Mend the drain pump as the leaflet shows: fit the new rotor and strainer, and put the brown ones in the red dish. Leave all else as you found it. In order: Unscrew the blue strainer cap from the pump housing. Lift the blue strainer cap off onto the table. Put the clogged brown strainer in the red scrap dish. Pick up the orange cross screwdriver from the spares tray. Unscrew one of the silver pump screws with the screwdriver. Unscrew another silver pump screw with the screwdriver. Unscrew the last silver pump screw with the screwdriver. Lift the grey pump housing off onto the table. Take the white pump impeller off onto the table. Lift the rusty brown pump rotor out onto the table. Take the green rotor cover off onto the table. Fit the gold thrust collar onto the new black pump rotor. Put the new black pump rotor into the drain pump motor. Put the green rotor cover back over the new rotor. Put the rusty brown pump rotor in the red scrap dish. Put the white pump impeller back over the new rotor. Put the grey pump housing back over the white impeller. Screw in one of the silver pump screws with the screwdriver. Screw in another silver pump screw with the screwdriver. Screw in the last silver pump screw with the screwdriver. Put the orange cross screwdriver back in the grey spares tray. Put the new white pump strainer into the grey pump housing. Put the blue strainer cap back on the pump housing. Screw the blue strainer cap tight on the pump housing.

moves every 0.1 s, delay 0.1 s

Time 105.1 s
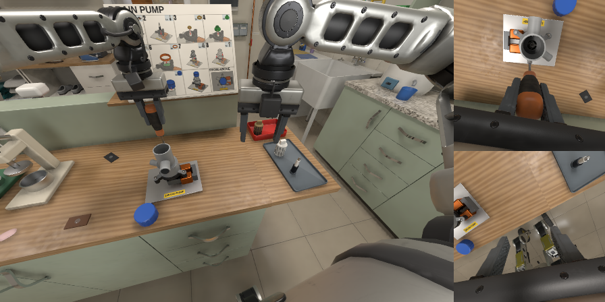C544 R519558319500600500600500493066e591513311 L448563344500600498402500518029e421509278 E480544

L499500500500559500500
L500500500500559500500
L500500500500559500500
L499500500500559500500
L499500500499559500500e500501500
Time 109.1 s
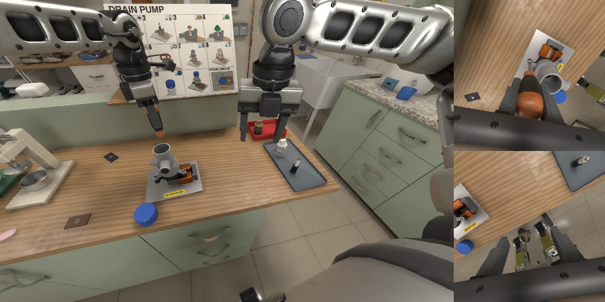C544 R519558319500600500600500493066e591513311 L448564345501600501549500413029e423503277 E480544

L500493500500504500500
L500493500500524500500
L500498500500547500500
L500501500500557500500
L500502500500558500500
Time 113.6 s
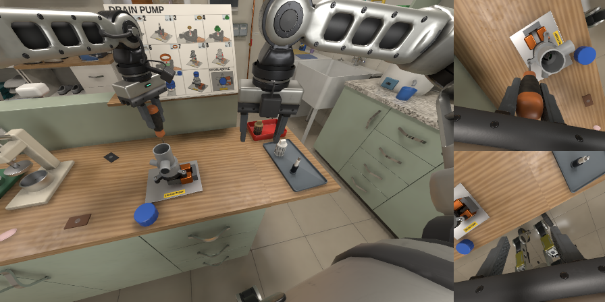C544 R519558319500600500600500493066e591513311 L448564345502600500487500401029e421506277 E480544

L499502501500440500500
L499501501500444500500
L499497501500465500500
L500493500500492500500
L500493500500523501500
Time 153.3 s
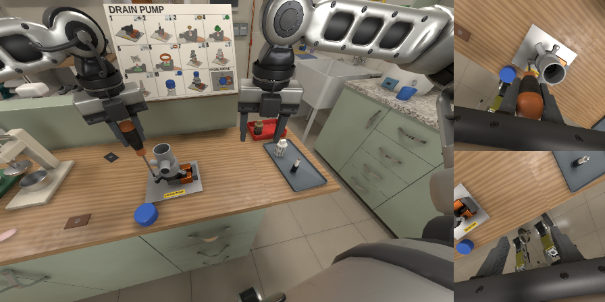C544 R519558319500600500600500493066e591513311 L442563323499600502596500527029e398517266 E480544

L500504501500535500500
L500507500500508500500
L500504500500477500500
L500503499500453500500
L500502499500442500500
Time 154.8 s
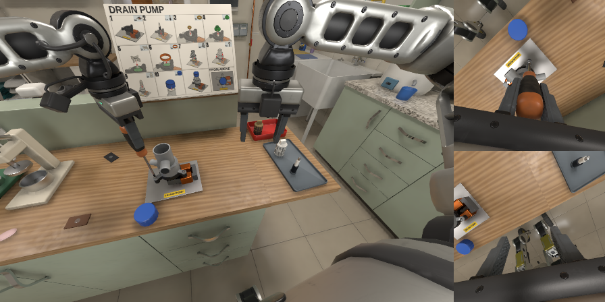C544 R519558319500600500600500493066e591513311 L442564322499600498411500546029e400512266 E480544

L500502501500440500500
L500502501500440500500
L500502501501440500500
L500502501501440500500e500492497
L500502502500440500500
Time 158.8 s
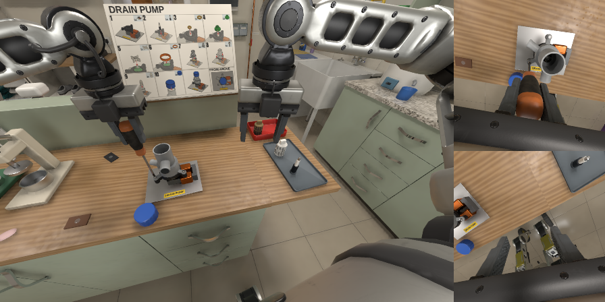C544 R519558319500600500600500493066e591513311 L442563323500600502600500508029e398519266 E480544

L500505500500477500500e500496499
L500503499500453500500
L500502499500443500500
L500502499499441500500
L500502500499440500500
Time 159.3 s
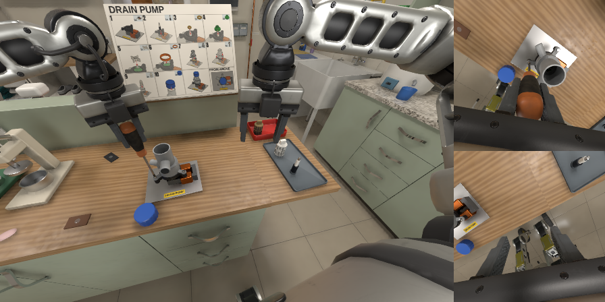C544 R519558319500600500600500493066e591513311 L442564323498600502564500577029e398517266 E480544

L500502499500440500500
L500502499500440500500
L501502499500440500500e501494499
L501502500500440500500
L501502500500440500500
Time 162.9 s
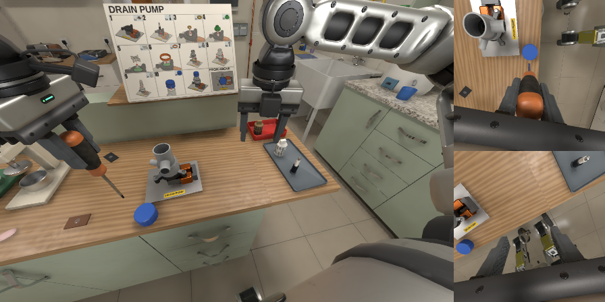C544 R519558319500600500600500493066e590512311 L435551292502600500495501400029e384502240 E480544

R480502504500496500500 L496496452499514500500
R467504506500495500500 L495496455500514500500e488504465
R456505508500493500500 L496496460499512500500
R452505509500492500500 L497497470499509500500
R452505509500492501500e454496512 L498498481499506500500
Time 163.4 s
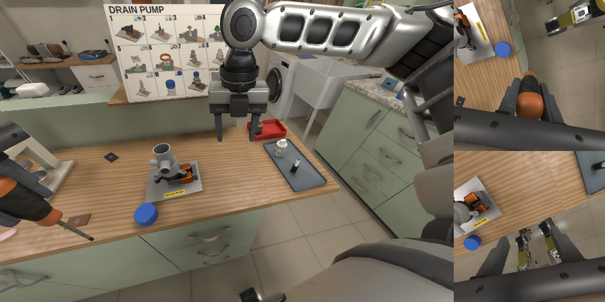C544 R500560323500600500600500504066e572511319 L433549270502600500473501404029e378505223 E480544

R452505510500492501500 L500499490
R452504510501492500500
R451505509501492500500 L500500500
R451506509500492501500
R452507509500491501500
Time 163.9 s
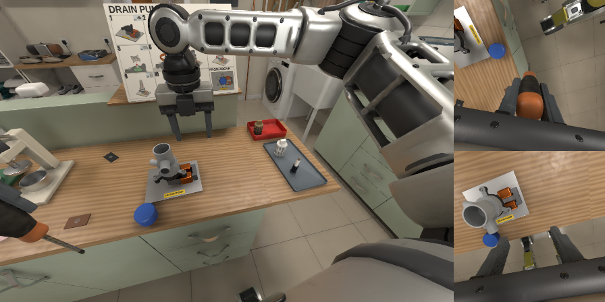C544 R474563327500600499598500519066e545512322 L433549268502600499471500404029e378506221 E480544

R454510509501492501500
R458515509501495501500e458507492
R464518508
R475516506500499500500
R485513504
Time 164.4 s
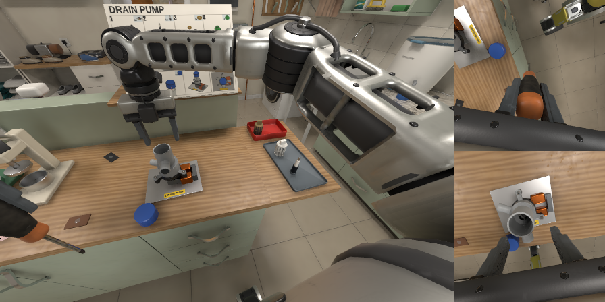C544 R452571331501600499596500528066e524517318 L433549268502600499471500404029e378506221 E480544

R493507502
hold
hold
hold
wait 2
R501509501 L500500500
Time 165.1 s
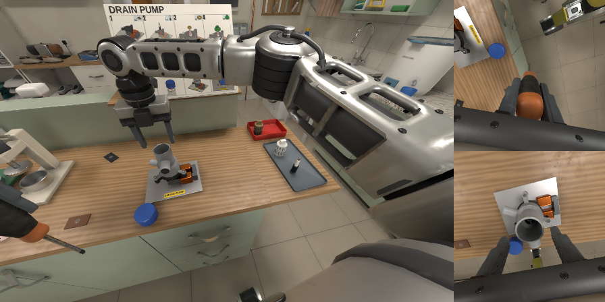C544 R451572332500600499596500528066e522518317 L433549268502600499471500404029e378506221 E480544

R501518501
R500524500
R500524500
R500520500
R500514500
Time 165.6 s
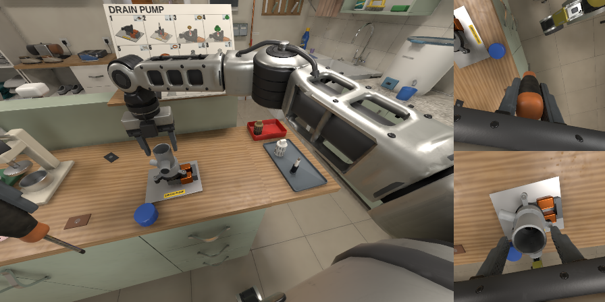C544 R451584332500600499596500528066e522524318 L433549268502600499471500404029e378506221 E480544

R500507500
R500502500
R500500500
R500500500501500500460
R500500500501500500460
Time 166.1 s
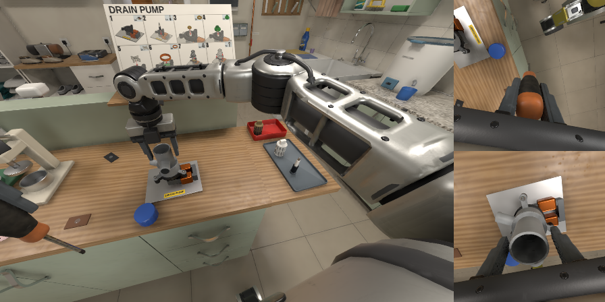C544 R451586332500600500596500528066e522525318 L433549268502600499471500404029e378506221 E480544

R500500500500500500460
R500500500500500500490
R500499500500500500490
R500496500500500501490
R500493500
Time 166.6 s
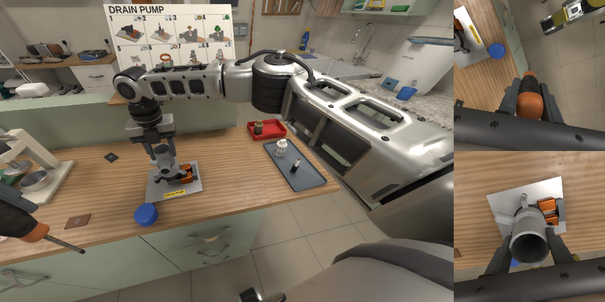C544 R451585332500600500596500528050e522525318 L433549268502600499471500404029e378506221 E480544

R500494500500500500500
hold
hold
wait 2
R500499500
R500502500
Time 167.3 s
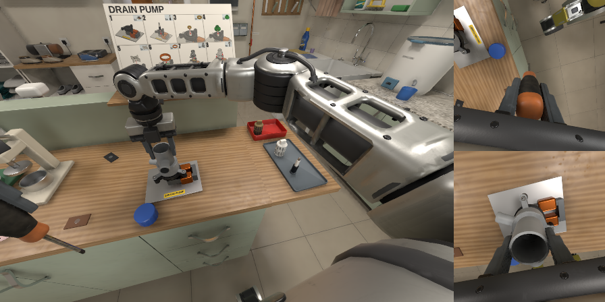C544 R451585332499600500596501528050e523525319 L433549268502600499471500404029e378506221 E480544

R500503500
R501503500500500499517e498497499
hold
hold
hold
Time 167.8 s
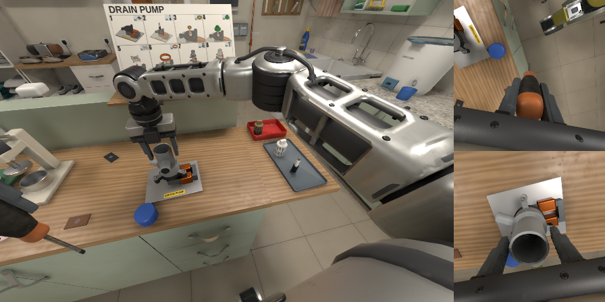C544 R451585332500600500596500528067e522524318 L433549268502600499471500404029e378506221 E480544

R500499500
R500490500
R500479499
R503468499
R510464498 L501500501500502500500
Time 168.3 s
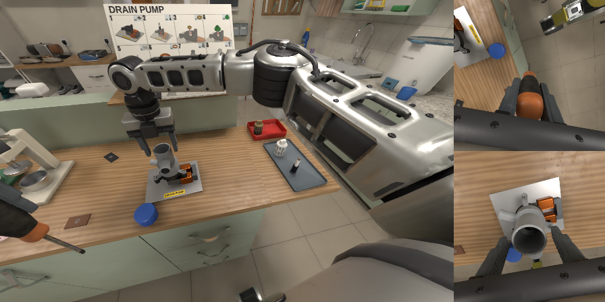C544 R452577332500600500596500528067e523520318 L433549268502600499471500404029e378506221 E480544

R525470496500503500500 L503500504500508500500
R539480493500506500500e541485510 L506500509500516500500
R547487492499508500500e549487509 L512500517500529500500
R549491490499508500500 L516501524500541500500
R549493490499507500500 L518502528501548500500
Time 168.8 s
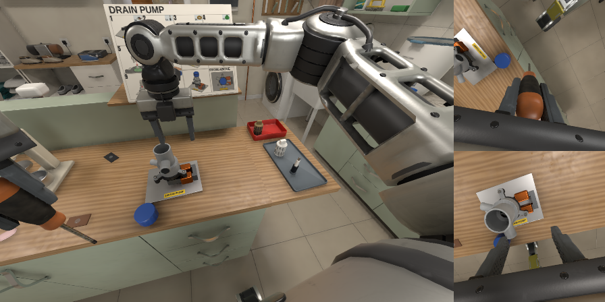C544 R472566328499600501598500518067e544512322 L437550275501600498433499425029e380504231 E480544

R550493490499507500500 L519502530501552500500
R550492490500508499500 L519502530500554500500e516501537
R550492491500508499500 L519502530500554500500e518501535
R550492491499507500500 L519502530501554500500e518505533
R550493490499507500500 L519502531501554500500e519506531
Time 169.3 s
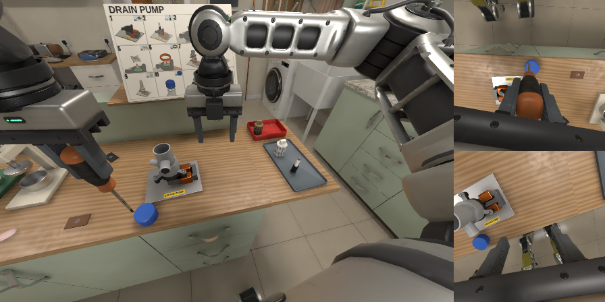C544 R499561323499600501600501504067e572511319 L448551291499600498401500517029e390506251 E480544

R547494490499507499500 L518502530500554500500
R542493492499506499500 L517502528500554500500
R531495494499505499500e529500485 L517502528500554500500
R521497496500503499500 L517501528500554500500
R510499498500502500500 L517501528500554499500
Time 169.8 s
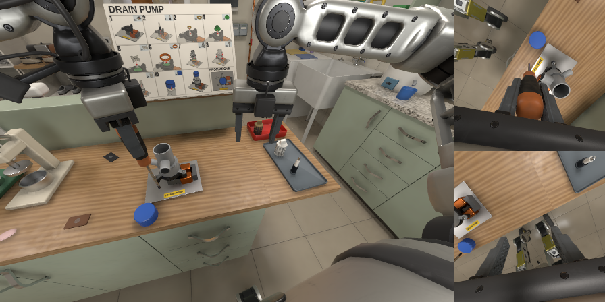C544 R519558319500600500600500494067e590512311 L457552307498600499463500593029e401510267 E480544

L516502527500554500500
L516502528501554500500
L517502528500554500500e524503516
L517502527500555500500e524502514
L514503526501555500500
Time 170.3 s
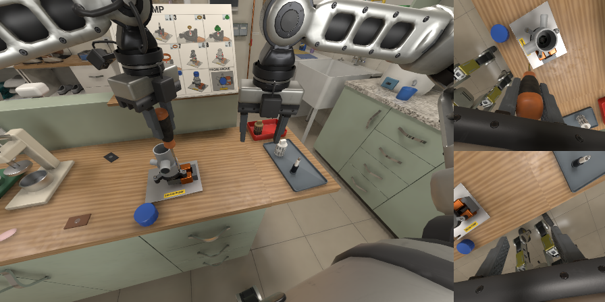C544 R519558319499600500600501493067e591512311 L467553322498600501560501580029e414513276 E480544

L505508519500553500500
L495511512500551500500
L490512507500544500500
L490510503500535500500
L492507502500525500500
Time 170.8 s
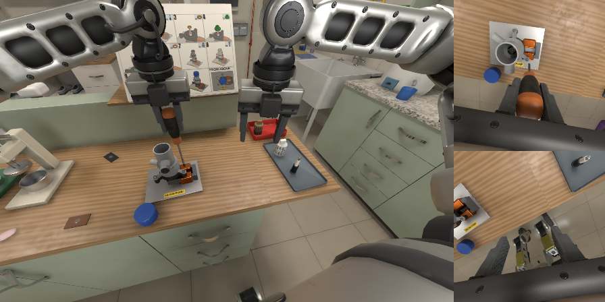C544 R519558319499600500600501493067e591512311 L465558329499600502600501506029e415518278 E480544

L495505501500516500500
L498502500500508500500
L499500500
hold
hold
L500504500
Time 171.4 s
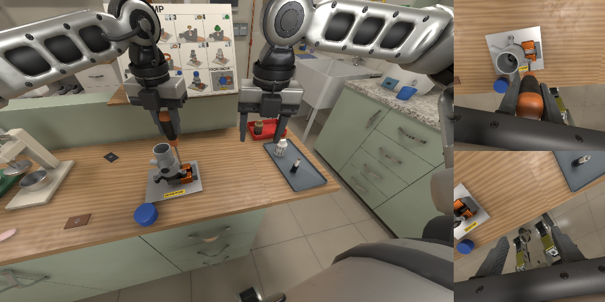C544 R519558319499600500600501493067e591512311 L464560329500600502600500490029e414519278 E480544

L500507499501500499500
L500508499
L500506500
L500505500
L500505500500496500500
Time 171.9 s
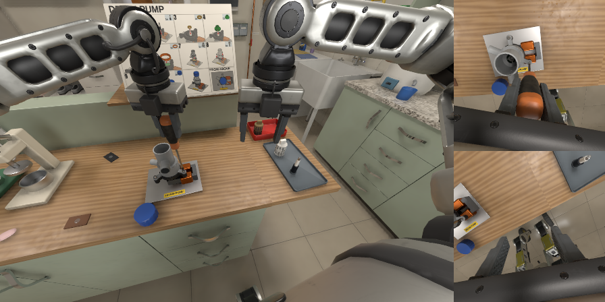C544 R519558319499600500600501493067e591512311 L464563329501600503600500490029e413521277 E480544

L500504500500475500500
L499503500500453500500
L500503500500443500500
L500502500500441500500
L500502500500440500500
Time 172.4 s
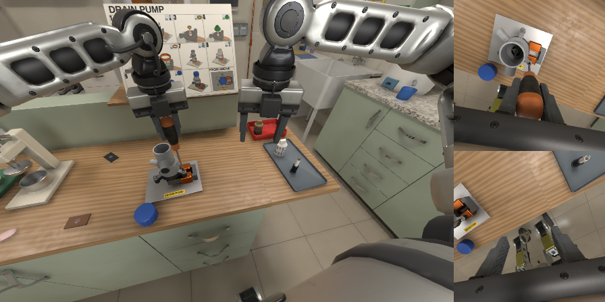C544 R519558319499600500600501493067e591512311 L463563329498600502576500565029e414520278 E480544

L500502499500440500500
L500502499500440500500
L500503499500440500500
L500503500500441500500
L501503500500441500500
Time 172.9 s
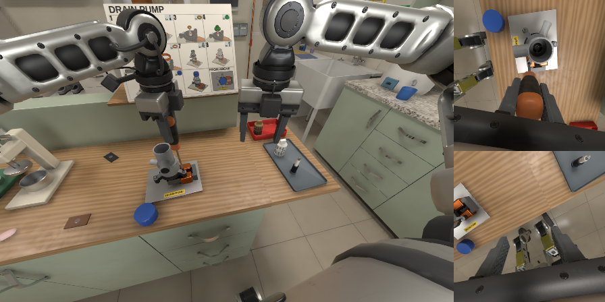C544 R519558319499600500600501493067e591512311 L464563329497600500485500599029e415519278 E480544

L501503500500440500500
L501503500500440500500e501496500
L501503500500441500500
L501503500500441500500
L500503501500440500500
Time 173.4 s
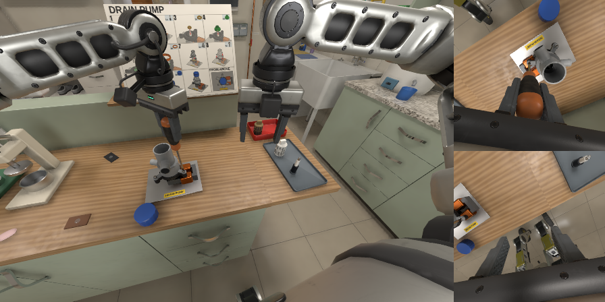C544 R519558319499600500600501493067e591512311 L464564329499600498405499530029e415517278 E480544

L500503501500440500500
L500503501500440500500
L500503501500441500500
L500503501500441500500
L499503501500440500500
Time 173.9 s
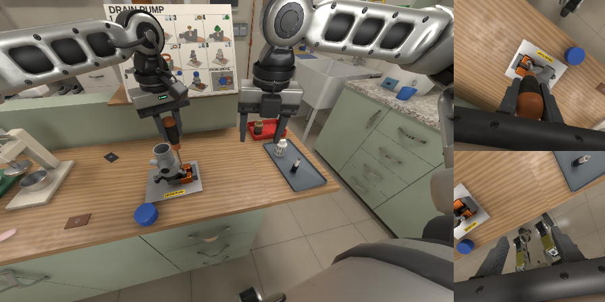C544 R519558319499600500600501493067e591512311 L464564329502600498440500420029e415515277 E480544

L499503501500440500500
L499502501500445500500
L499498501500465500500
L500494500500491500500
L501493500500523500500
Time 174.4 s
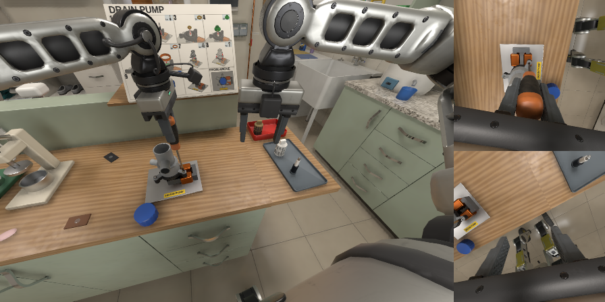C544 R519558319499600500600501493067e591512311 L464563329503600500509500400029e414513276 E480544

L501497499500547501500
L500501499500557501500
L500502500500558500500
L500501500500559500500
L500500499500559500500
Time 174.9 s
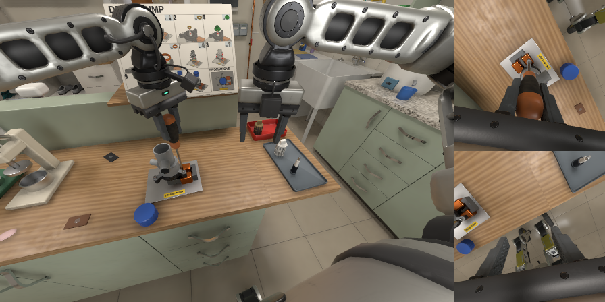C544 R519558319499600500600501493067e591512311 L464562329501600498428500431029e415515277 E480544

L500500499500559500500
L499500499500559500500
L499500499500559500500
L499500500500559500500
L499500500500559500500
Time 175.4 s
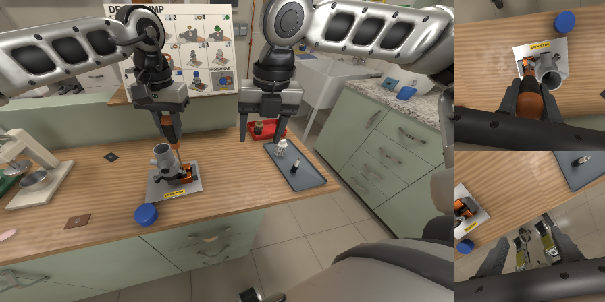C544 R519558319499600500600501493067e591512311 L464562329499600498406500535029e415518278 E480544

L500500500500559500500
L499500500500559500500
L499500500500559500500
L499500501500559500500
L500499501500559501500
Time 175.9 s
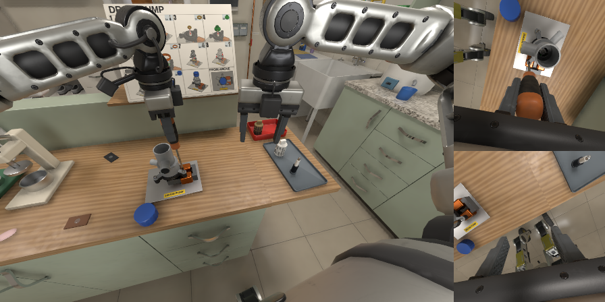C544 R519558319499600500600501493067e591512311 L463562329498600501501499600029e415519278 E480544

L500499501500559500500
L500500500500559500500
L500500501500559500500
L500500501500559500500
L500500501500559500500
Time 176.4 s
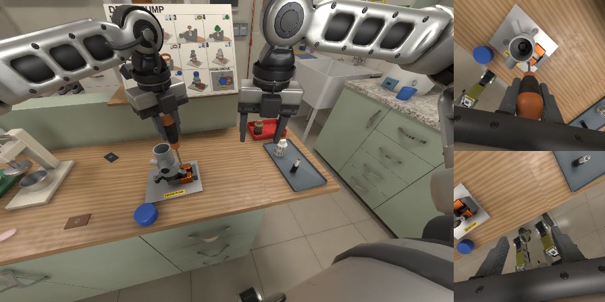C544 R519558319499600500600501493067e591512311 L463562329499600503585499552029e414521278 E480544

L501501500500555501500
L501504500500534501500
L500506500500508500500
L499504500500477500500
L499503500500453500500
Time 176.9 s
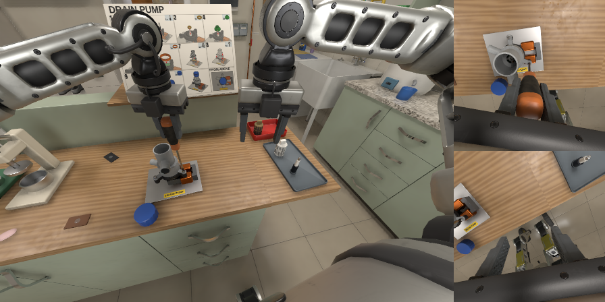C544 R519558319499600500600501493067e591512311 L463564329501600503600500498029e413522278 E480544

L500503499500443500500
L500503499500440500500e501496500
L500503499500440500500
L500503499500440500500
L500503499500440500500
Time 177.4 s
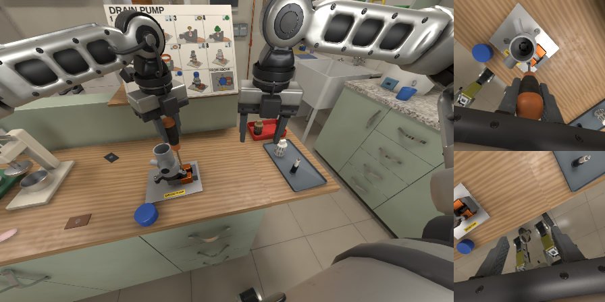C544 R519559319499600500600501493067e591513311 L463564329497600502550499586029e414520278 E480544

L500503500500440500500
L500503500500439499500
L500503500500439499500
L501503500500440500500
L501503500500440500500
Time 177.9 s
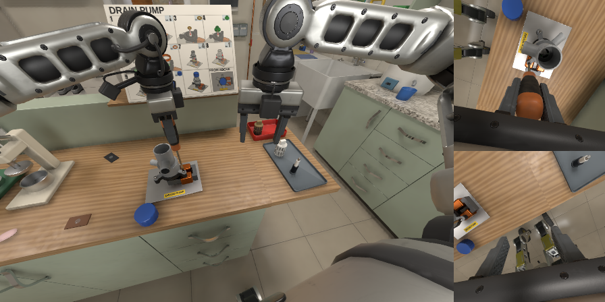C544 R519559319499600500600501493067e591513311 L464564329498600499444500583029e415519278 E480544

L501503500500440500500
L500503501500440500500e500495499
L500503501500440500500
L500503501500439500500
L500503501500439500500
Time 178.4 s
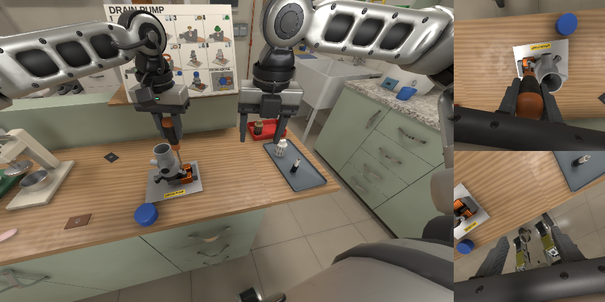C544 R519558319499600500600501493067e591513311 L464564329500600497403500475029e415517278 E480544

L500503501500440500500
L500503501500440501500
L500503501500444501500
L499503501500465500500
L499503500500487500500
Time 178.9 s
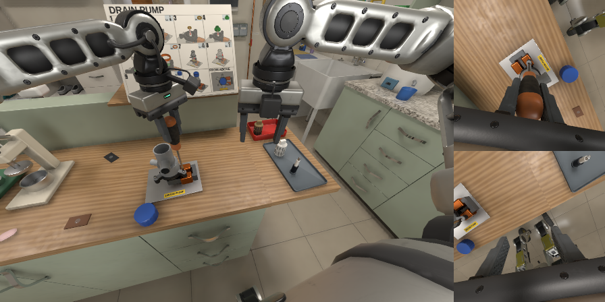C544 R519558319499600500600501493067e591513311 L464564329502600499462500407029e414515277 E480544

hold
hold
L499503501500474500500
L499502501500454500500
L499501501500469500500
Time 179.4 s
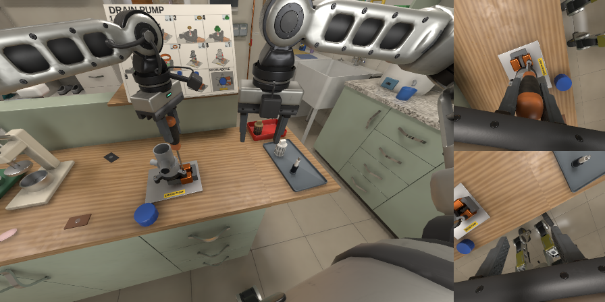C544 R519558319499600500600501493067e591513311 L464564329503600500491500400029e414514277 E480544

L499500500500494500500
L499498500
L500495500
L500491500
L500491500
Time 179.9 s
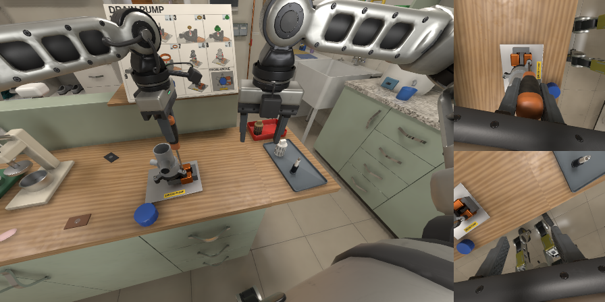C544 R519558319499600500600501493067e591512311 L464562329503600500505500400029e414513276 E480544

L500494500500501500500
hold
hold
hold
L509492498
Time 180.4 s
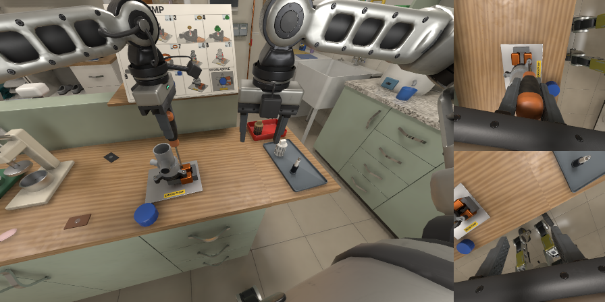C544 R519558319499600500600501493067e591512311 L464560329503600500504500400029e414513276 E480544

L515485493
L507484479500503500500
L493486465500506500500
L480490458500508500500
R498500500 L474494455499509500500
